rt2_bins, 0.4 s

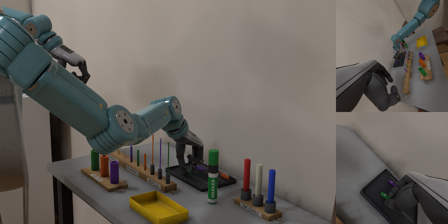R 617 -98 800, -5 0 -100, 100 6 -5, 0, tips 15 36 124, 16 59 125, 6 44 74. L 413 217 1009, 7 -8 -99, -67 74 -10, 5, tips 18 -32 106, 18 -61 108, 6 -44 75. Base. Camera -284 -1341 1384, 54 80 -26, 83 -55 1

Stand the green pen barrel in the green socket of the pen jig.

0 128 130 128 128 128 128 254 129 130 127 129 124 127 128 128 126 128 128 128 128 128 128 240 128 128 128 128 128 128 128 128 128 128 128 128
